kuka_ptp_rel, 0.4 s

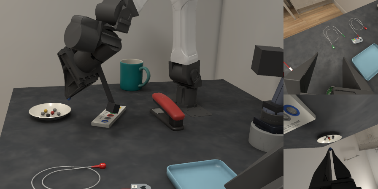R joints 23 7 116 37 140 65, 417 -265 856, 49 -63 -60, 78 62 -1, 8. L joints -31 -14 129 46 50 108, 369 322 929, 55 -41 -73, -70 -70 -13, 75. Camera 565 553 1130, -37 -88 -31, -93 38 4

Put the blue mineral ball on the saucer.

R: PTP_REL {A1 -4.99, A2 6.39, A3 -3.65, A4 -5.16, A5 -0.12, A6 -3.29}
R: GRIP(3.3)
